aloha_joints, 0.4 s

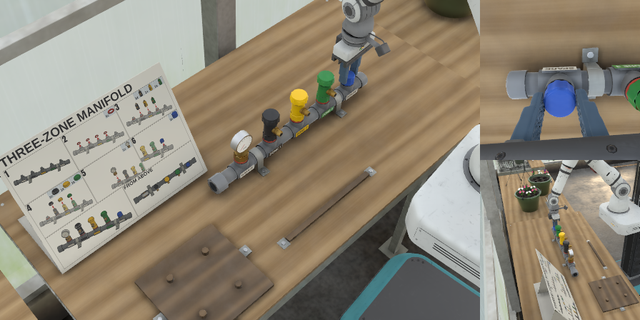R joints 13 39 115 0 26 170, 520 -110 93, -1 0 -100, 5 100 0, 34. Torso joints 590. Base. Camera -48 947 1228, 41 -46 -79, -75 -67 0
[0.234, 0.684, 2.015, -0.005, 0.449, 2.963, 0.31, 0.590, 0.000, 0.000, 0.000]

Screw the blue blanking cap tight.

[0.234, 0.683, 2.012, -0.006, 0.452, 2.963, 0.41, 0.590, 0.000, 0.000, 0.000]
